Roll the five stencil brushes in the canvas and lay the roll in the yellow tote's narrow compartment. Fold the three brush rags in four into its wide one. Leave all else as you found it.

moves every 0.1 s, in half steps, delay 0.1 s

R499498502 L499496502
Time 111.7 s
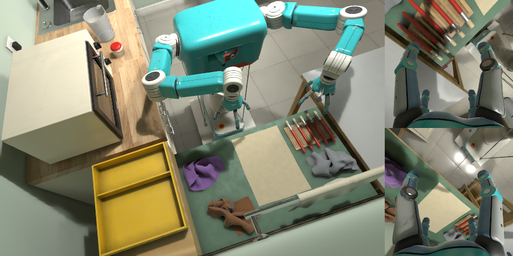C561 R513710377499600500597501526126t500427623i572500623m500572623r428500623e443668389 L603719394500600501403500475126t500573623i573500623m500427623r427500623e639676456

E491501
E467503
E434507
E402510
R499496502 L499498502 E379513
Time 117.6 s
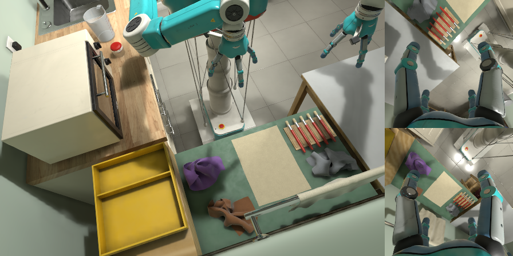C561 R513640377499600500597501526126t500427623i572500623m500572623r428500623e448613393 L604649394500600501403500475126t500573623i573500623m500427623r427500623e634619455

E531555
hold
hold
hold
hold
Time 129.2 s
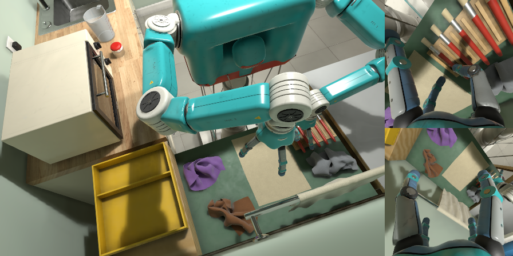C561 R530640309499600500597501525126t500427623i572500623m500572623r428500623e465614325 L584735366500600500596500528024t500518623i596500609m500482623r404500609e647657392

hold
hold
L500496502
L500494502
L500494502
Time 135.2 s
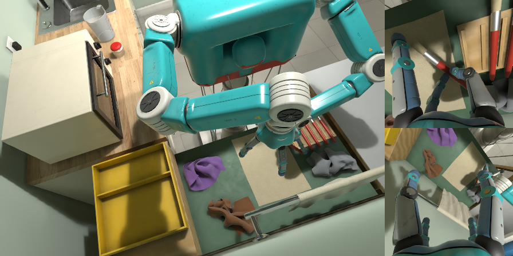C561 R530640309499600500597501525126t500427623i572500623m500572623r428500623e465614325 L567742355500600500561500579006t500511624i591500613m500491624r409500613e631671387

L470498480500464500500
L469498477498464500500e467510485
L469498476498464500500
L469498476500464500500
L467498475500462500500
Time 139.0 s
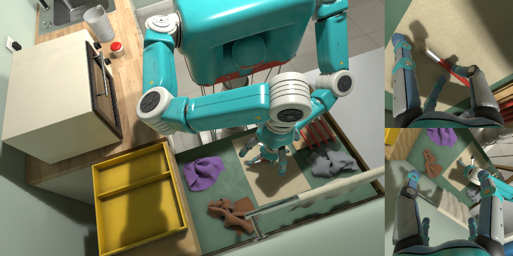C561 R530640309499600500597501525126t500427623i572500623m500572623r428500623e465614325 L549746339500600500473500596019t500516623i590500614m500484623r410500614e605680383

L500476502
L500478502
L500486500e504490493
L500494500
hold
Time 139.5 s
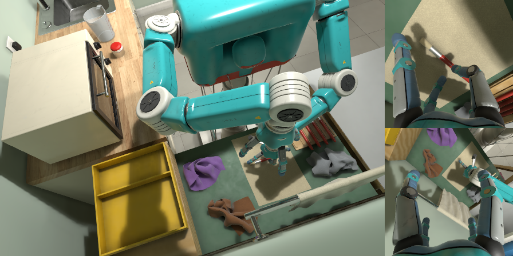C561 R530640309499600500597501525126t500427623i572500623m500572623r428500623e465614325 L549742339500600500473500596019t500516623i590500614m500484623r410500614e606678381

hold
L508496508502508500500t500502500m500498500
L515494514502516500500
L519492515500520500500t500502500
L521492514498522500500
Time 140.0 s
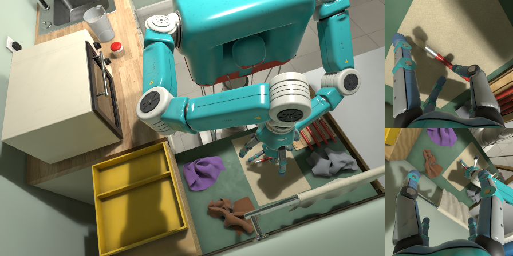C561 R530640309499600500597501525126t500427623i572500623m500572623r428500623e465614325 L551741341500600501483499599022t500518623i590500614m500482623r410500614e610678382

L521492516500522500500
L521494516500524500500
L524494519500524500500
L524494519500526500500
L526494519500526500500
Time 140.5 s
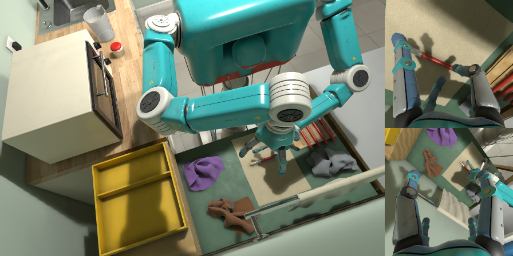C561 R530640309499600500597501525126t500427623i572500623m500572623r428500623e465614325 L558740345500600500506500600023t500518623i590500614m500482623r410500614e618676384

L528494520500528500500
L529496522502530499500
L529496522502532499500
L531494523500532500500
L533496523500534500500
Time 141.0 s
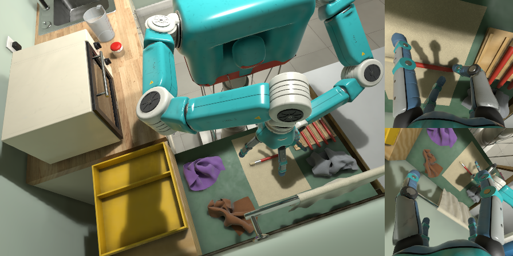C561 R530640309499600500597501525126t500427623i572500623m500572623r428500623e465614325 L566740351501600500535500594023t500518623i590500614m500482623r410500614e628673387

L535498524500534500500
L535496525500536500500
L540498529500536500500
L544500530500536500500
L545502532500536500500
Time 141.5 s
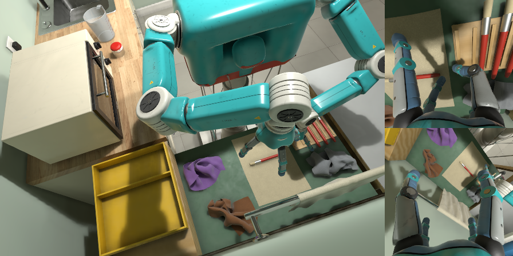C561 R530640309499600500597501525126t500427623i572500623m500572623r428500623e465614325 L577740358500600500565500576023t500518623i590500614m500482623r410500614e639668392

L545502532500536500500e540474521
L543504532500534498500e537472518
L540504529500534500500e532478521
L535504524500534500500
L530506520500532500500
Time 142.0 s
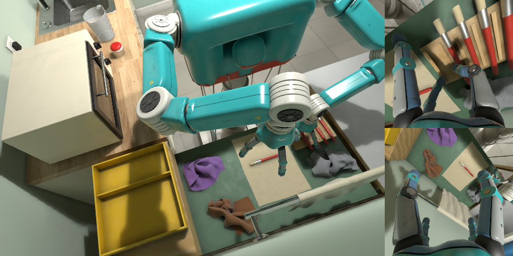C561 R530640309499600500597501525126t500427623i572500623m500572623r428500623e465614325 L589742366500600499586500550023t500518623i590500614m500482623r410500614e649662398

L523506516500530500500
L515506512500528498500
L509504506500522498500
L501506502500514500500
L500508500
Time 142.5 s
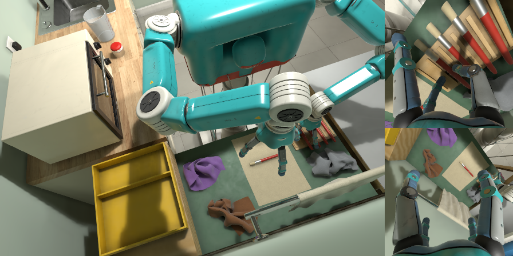C561 R530640309499600500597501525126t500427623i572500623m500572623r428500623e465614325 L592744368500600499596500529023t500518623i590500614m500482623r410500614e651660399

L500510502
L500512502500500500500
L500512502
L500512502
L500512502
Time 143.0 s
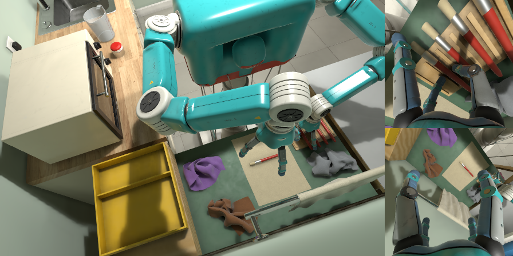C561 R530640309499600500597501525126t500427623i572500623m500572623r428500623e465614325 L592748368500600499596500529023t500518623i590500614m500482623r410500614e650662399

L500506502
hold
Lm500498501
hold
Li506500495m500502501r494500495
Lm500503501
Lm500503501
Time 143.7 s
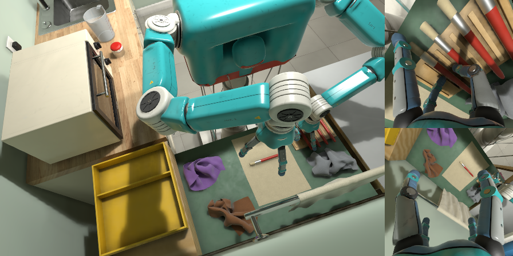C561 R530640309499600500597501525126t500427623i572500623m500572623r428500623e465614325 L592749368500600499596500529021t500518623i592500612m500484623r408500612e650662399

Lm500504500
Lm500505500
Lm500505500
Lm500505500
L500500502m500505500
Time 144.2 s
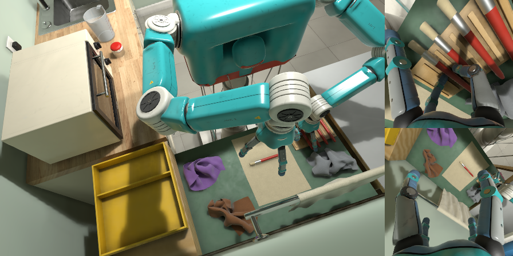C561 R530640309499600500597501525126t500427623i572500623m500572623r428500623e465614325 L592749368501600499596500529015t500518623i596500609m500489623r404500609e650662399

Lm500506500
Lm500506499
Lt500497499m500505497
Lt500493497i498500502m500509494r502500502
Lt500490495i495500504m500513491r505500504
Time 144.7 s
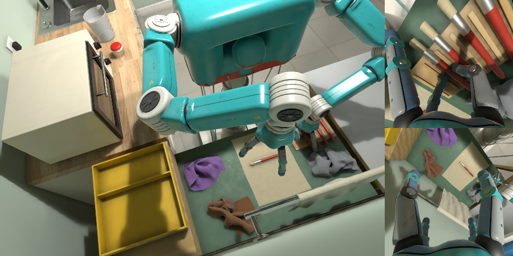C561 R530640309499600500597501525126t500427623i572500623m500572623r428500623e465614325 L592749368501600499596500529012t500518623i596500609m500493624r404500609e650662399

Li493500506m500512492r507500506
Lm500511494
Li495500504m500510495r505500504
Li495500504m500509495r505500504
hold
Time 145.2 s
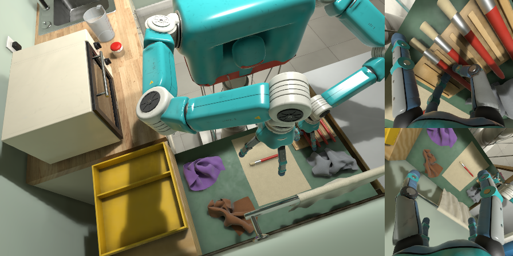C561 R530640309499600500597501525126t500427623i572500623m500572623r428500623e465614325 L592749368501600499596500529010t500518623i588500615m500494622r412500615e650662399

hold
L500492502
L500484502
L502478500t500491496i497500502r501500501
L501478502t500498500
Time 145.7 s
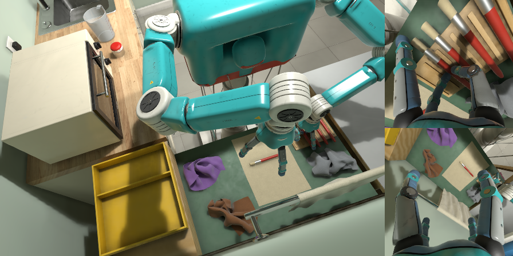C561 R530640309499600500597501525126t500427623i572500623m500572623r428500623e465614325 L592747368500600499596500529000t500511619i586500617m500500619r414500617e650661399

L500478502t500500501i500500499m500503499r500500499
L498480500t500499500i501500499m500504498
L498486500t500500503i512500491m500497504r488500491
hold
Lt500499502
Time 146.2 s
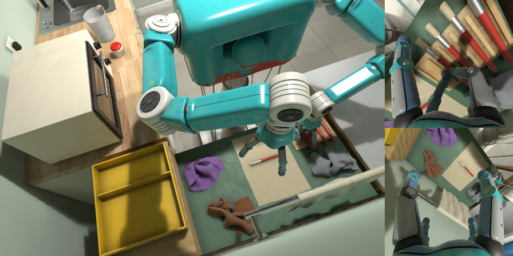C561 R530640309499600500597501525126t500427623i572500623m500572623r428500623e465614325 L592743368500600499596500529000t500511622i590500614m500499621r413500616e651659399

Lt500496501
Lt500495500
Lt500495500
Lt500494500
Lt500499499r498500498
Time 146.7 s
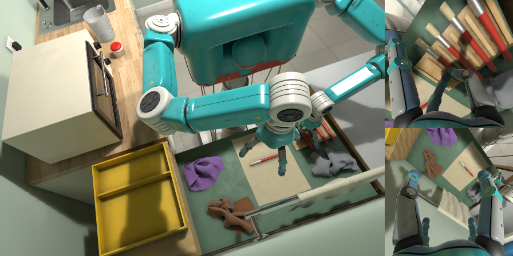C561 R530640309499600500597501525126t500427623i572500623m500572623r428500623e465614325 L592743368500600499596500529000t500507624i595500610m500496624r405500610e651659399

Lt500512503m500489503
Lt500532506m500465506
Lt500552503m500448504
Lt500553497m500441497r497500497
Lt500537494
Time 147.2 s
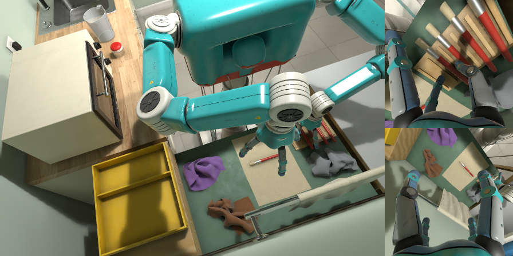C561 R530640309499600500597501525126t500427623i572500623m500572623r428500623e465614325 L592743368500600499596500529069t500544630i595500610m500461631r406500610e651659399

Lm500475493
Lt500508497
Lr498500498
hold
Lt500494500m500505500
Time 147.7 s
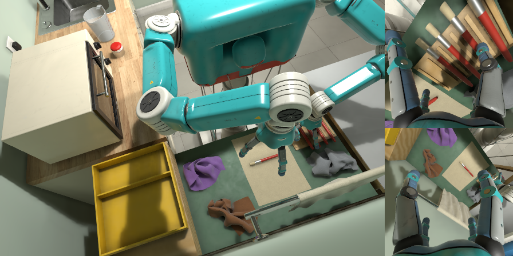C561 R530640309499600500597501525126t500427623i572500623m500572623r428500623e465614325 L592743368500600499596500529126t500572623i595500610m500428623r406500610e651659399

Lt500487500m500512500
hold
Lt500490499m500510499
Lt500494499m500510499
Lt500495500m500511500
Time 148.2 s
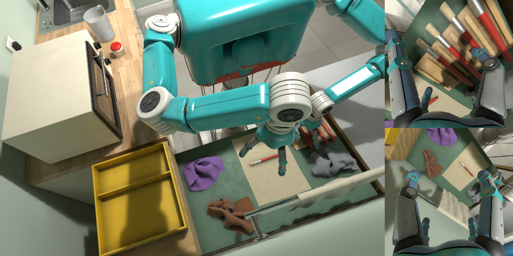C561 R530640309499600500597501525126t500427623i572500623m500572623r428500623e465614325 L592743368500600499596500529101t500557623i595500610m500443623r406500611e651659399

Lt500496500m500512500
Lt500495500m500512499
Lt500493500m500512496
Lt500492500m500512493
Lt500492500m500514489
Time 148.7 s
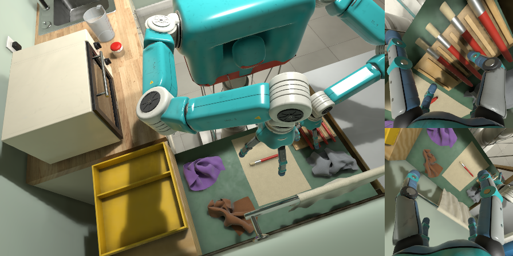C561 R530640309499600500597501525126t500427623i572500623m500572623r428500623e465614325 L592743368500600499596500529078t500550623i595500610m500458621r406500611e651659399

Lt500492498m500512491
Lt500492496m500511494
Lt500490493m500510498
Lt500488490m500506500
Lt500488492m500505500
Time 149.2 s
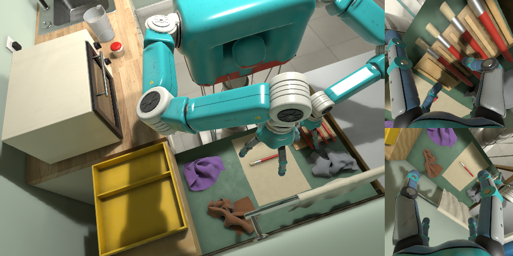C561 R530640309499600500597501525126t500427623i572500623m500572623r428500623e465614325 L592743368500600499596500529048t500536618i595500610m500475611r406500610e651659399

Lt500491495m500505500
Lt500494498
Lt500495499
Lt500495500
Lt500497499m500501499
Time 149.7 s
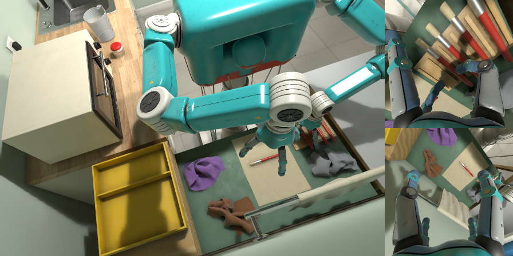C561 R530640309499600500597501525126t500427623i572500623m500572623r428500623e465614325 L592743368500600499596500529030t500524611i595500610m500481611r406500610e651659399

Lt500496498i500500499m500505497r499500499
Lt500497500i501500499m500501500r498500498
Lt500498499m500504498r499500499
Lt500501501m500498501r498500498
Lt500500501i503500497m500498501r497500497
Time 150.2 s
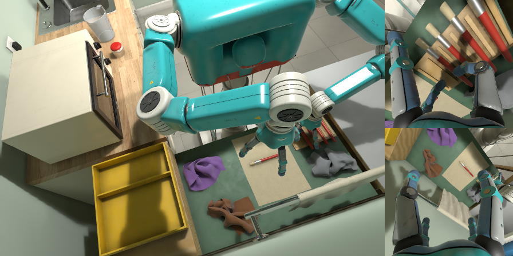C561 R530640309499600500597501525126t500427623i572500623m500572623r428500623e465614325 L592743368500600499596500529022t500519610i594500611m500484610r406500611e651659399

L500500502
Li503500497
Lt500499500i502500498r498500498
hold
L500500500
Lr498500498
Li502500498
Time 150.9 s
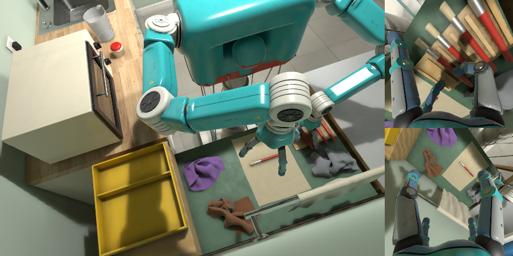C561 R530640309499600500597501525126t500427623i572500623m500572623r428500623e465614325 L592743368500600499596500529024t500519611i593500611m500482611r407500612e651660399

L500498502r498500498
L501500502r498500498
Li502500498
Lr498500498
L500500502i502500498
Li504500496
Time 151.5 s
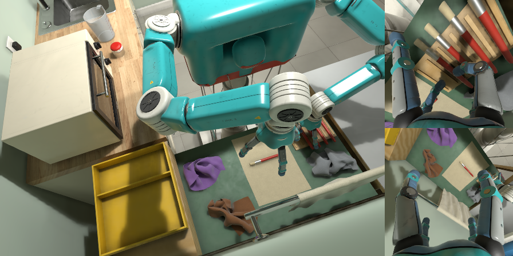C561 R530640309499600500597501525126t500427623i572500623m500572623r428500623e465614325 L593744368500600499596500529024t500519611i592500612m500482611r410500613e651660399

L500500502
hold
hold
L500500500
hold
L500500502
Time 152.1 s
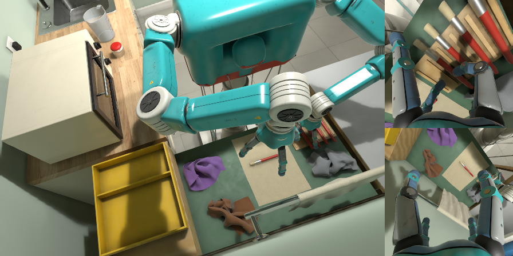C561 R530640309499600500597501525126t500427623i572500623m500572623r428500623e465614325 L593744368500600499596500529024t500519611i592500612m500482611r410500614e651660399

hold
L500500502
hold
hold
L500498502
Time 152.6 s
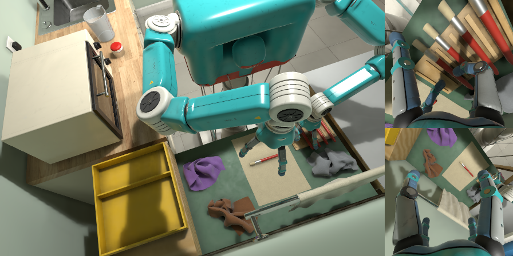C561 R530640309499600500597501525126t500427623i572500623m500572623r428500623e465614325 L593745369500600499596500529024t500519611i592500612m500482611r410500614e651660399

hold
L500500502
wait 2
L502498500
hold
L500498502
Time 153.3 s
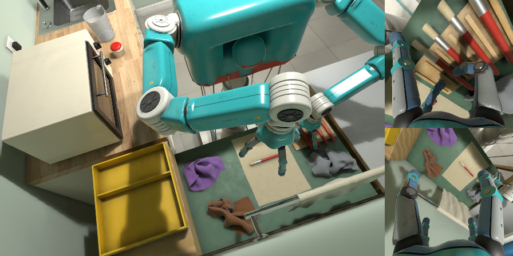C561 R530640309499600500597501525126t500427623i572500623m500572623r428500623e465614325 L593745368500600499596500529024t500519611i592500612m500482611r410500614e651661399

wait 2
L500504500502508500500
L500510498502516500500
L501514496500518500500
L500514498498516500500
L500514500500510500500
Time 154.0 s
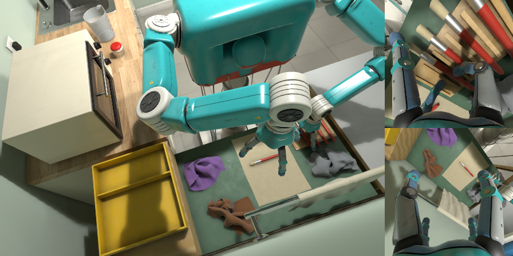C561 R530640309499600500597501525126t500427623i572500623m500572623r428500623e465614325 L593749368500600500599500517024t500519611i592500612m500482611r410500614e650661398

L501514502
L500510502
L501510502
L501510502t500502502
L501510502500500502500t500503503
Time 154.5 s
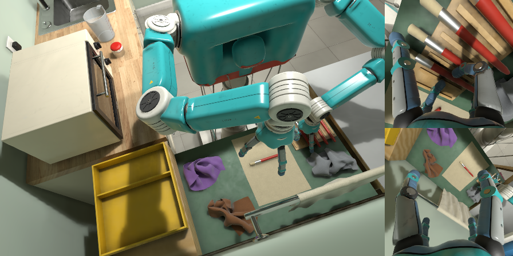C561 R530640309499600500597501525126t500427623i572500623m500572623r428500623e465614325 L593750368501600500599499515022t500517609i592500612m500482611r410500614e649662398

Lt500504504
hold
Lt500499503m500504500r494500495
Lt500497502m500505500
hold
